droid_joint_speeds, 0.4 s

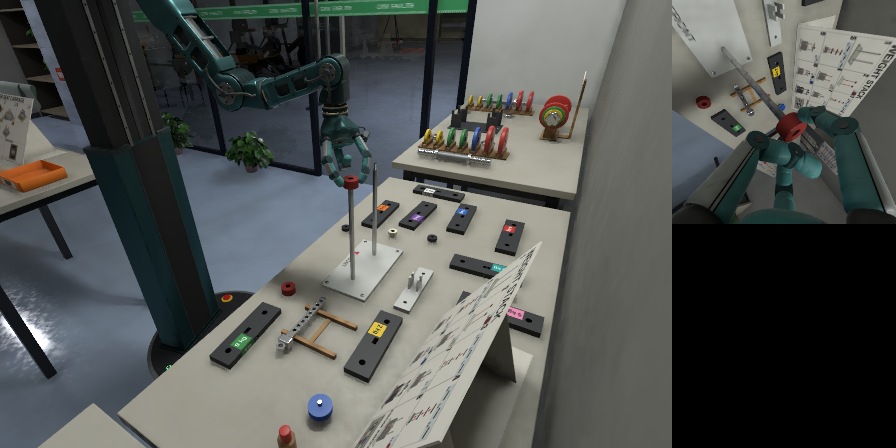R joints 2 31 77 -2 -107 55, 602 -98 287, 37 -56 -74, 41 -62 67, 39, tips 0 30 106, 24 14 155, -23 13 155. Torso joints 838. Base. Camera 836 -841 636, -29 81 -51, 95 32 -4

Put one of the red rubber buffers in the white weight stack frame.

[0.00, -0.01, -0.08, 0.00, 0.09, 0.00, 0.84, 0.000, 0.000, 0.000, 0.000, 0.000, 0.000, 0.000, 0.000, 0.000, 0.000, 0.000, 0.000, 0.000]
